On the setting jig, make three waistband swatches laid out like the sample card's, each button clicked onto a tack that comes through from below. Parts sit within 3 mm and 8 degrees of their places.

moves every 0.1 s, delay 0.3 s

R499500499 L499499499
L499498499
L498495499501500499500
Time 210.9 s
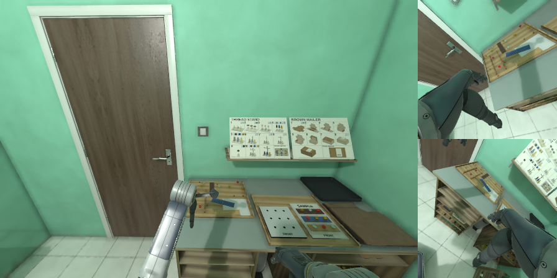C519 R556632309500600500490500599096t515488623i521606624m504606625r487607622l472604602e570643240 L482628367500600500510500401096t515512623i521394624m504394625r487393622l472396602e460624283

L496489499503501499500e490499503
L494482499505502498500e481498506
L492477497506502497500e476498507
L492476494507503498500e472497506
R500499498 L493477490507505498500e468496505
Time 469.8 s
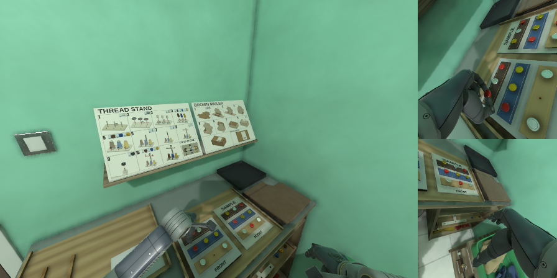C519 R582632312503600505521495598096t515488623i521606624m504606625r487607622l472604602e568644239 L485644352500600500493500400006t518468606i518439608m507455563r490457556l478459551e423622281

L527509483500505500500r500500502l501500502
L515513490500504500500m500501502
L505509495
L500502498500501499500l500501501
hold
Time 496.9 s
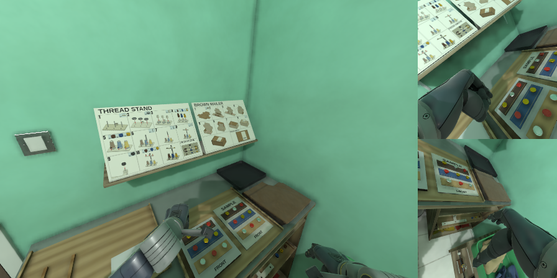C519 R582632313503600505521494598096t515488623i521606624m504606625r487607622l472604602e568644240 L478619345507594534508533406000t521456580i518452625m506456574r490460566l477462559e418625276

hold
hold
hold
hold
hold
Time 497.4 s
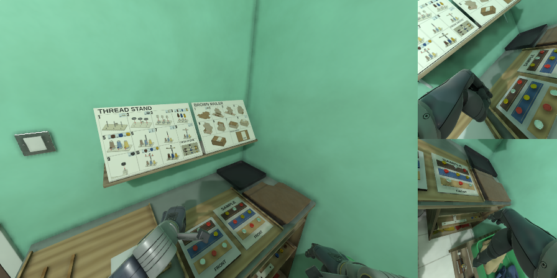C519 R582632313503600505521495598096t515488623i521606624m504606625r487607622l472604602e568644239 L477619343506594534508533406000t521456580i518452625m506456574r490460566l477462559e417625274

hold
hold
hold
hold
hold
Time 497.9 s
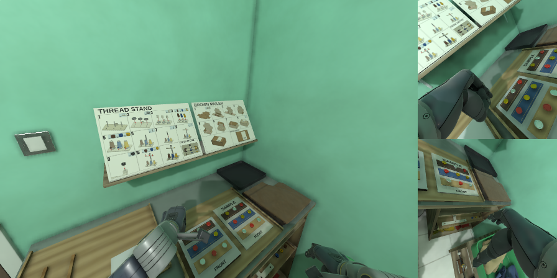C519 R582632313503600505521495598096t515488623i521606624m504606625r487607622l472604602e568644239 L477619343506594534508533406000t521456580i518452625m506456574r490460566l477462559e417625274

done
